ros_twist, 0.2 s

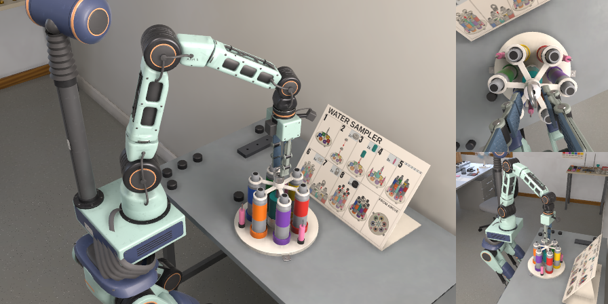R 396 -181 245, 0 0 -100, -23 -97 0, 36. Base. Camera -561 -1100 1264, 51 62 -59, 77 -64 0

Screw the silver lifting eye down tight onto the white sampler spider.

twist: {linear: {x: 0.000, y: 0.000, z: 0.000}, angular: {x: 0.00, y: 0.00, z: 0.02}}
gripper: {position: 0.000}
cmd_vel: {linear: {x: 0.000, y: 0.000}, angular: {z: 0.00}}
